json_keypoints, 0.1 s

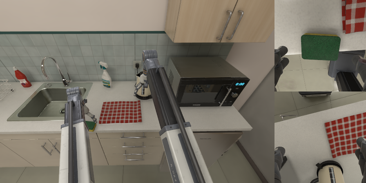R 619 48 274, 0 0 -100, 0 100 0, 126, tips 0 -75 146, 12 74 147, -12 74 147. L 498 446 84, 0 0 -100, 5 -100 0, 118, tips 0 68 146, 12 -67 147, -12 -67 147. Camera 46 15 763, 76 13 -63, 16 -99 0
{"right": {"points": [619.3, 48.0, 393.8, 619.2, -25.2, 273.9, 619.2, 120.9, 273.7], "thumb": [0.0, -74.9, 145.6], "index": [11.5, 73.6, 146.7], "middle": [-11.5, 73.6, 146.7]}, "left": {"points": [497.6, 445.5, 204.0, 501.2, 377.0, 83.6, 494.1, 515.1, 84.3], "thumb": [0.0, 68.5, 145.6], "index": [11.5, -66.9, 146.6], "middle": [-11.5, -66.9, 146.6]}}

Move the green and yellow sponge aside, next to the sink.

{"right": {"points": [619.1, 48.0, 393.8, 619.2, -25.2, 273.8, 619.1, 120.9, 273.7]}, "left": {"points": [498.9, 445.5, 177.5, 502.5, 376.5, 57.5, 495.4, 514.6, 57.5], "thumb": [0.0, 68.4, 145.7], "index": [11.5, -67.5, 146.3], "middle": [-11.5, -67.5, 146.3]}}
